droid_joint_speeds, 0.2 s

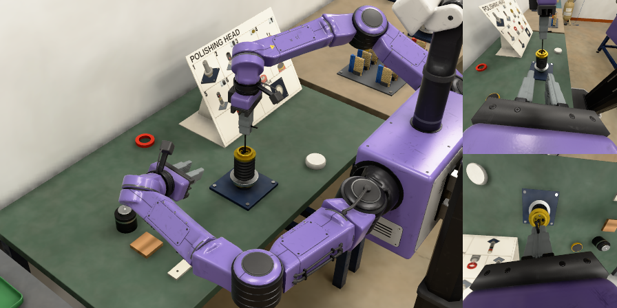R joints 117 2 74 74 88 102 -159, 488 70 210, 0 0 -100, -24 97 0, 3. L joints 103 87 76 99 132 86 -118, 471 303 228, 11 -92 -38, -99 -5 -15, 25. Torso joints 715. Base. Camera -301 1155 1215, 47 -61 -63, -79 -62 1

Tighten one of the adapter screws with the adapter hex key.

[0.09, -0.03, 0.03, -0.07, 0.03, 0.11, -0.08, 1.00, 0.00, 0.00, 0.00, 0.00, 0.00, 0.00, 0.00, 0.73, 0.000, 0.000, 0.000, 0.00]
